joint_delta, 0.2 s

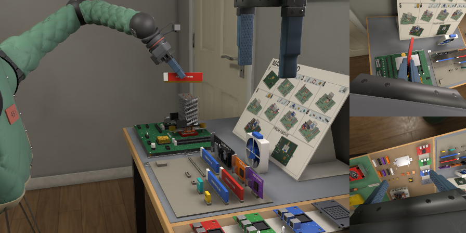R joints 0 112 19 105 -63 101 -158, 576 -591 362, 0 0 -100, 0 100 0, 110. L joints 126 55 -112 131 -102 60 61, 671 153 222, 57 -23 -79, -37 -93 0, 6. Torso joints 500. Base. Camera 324 -1054 435, 25 93 -28, 97 -26 -2

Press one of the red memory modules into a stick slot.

R500500500500500500500500 L493521475512442545587495 B500500500
